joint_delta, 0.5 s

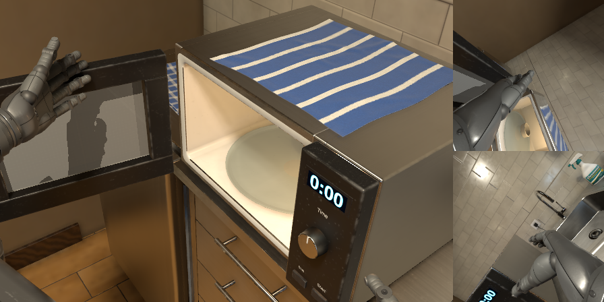R joints 56 25 -46 131 -7 -67 141, 511 -10 1142, 55 83 10, 83 -55 7, 96, tips 15 -12 123, 21 106 124, 4 106 125, -13 107 122, -28 104 102. L joints 20 47 62 138 53 -86 109, 346 488 1228, 94 -32 13, -33 -94 11, 33, tips 66 -97 78, 27 -140 101, 5 -149 106, -16 -137 105, -38 -119 90. Torso joints 224. Camera 113 -165 1589, 48 64 -60, 81 -59 1

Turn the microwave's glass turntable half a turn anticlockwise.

L500500501499499499500467t468539508i490586525m500605478r506594482l512572495
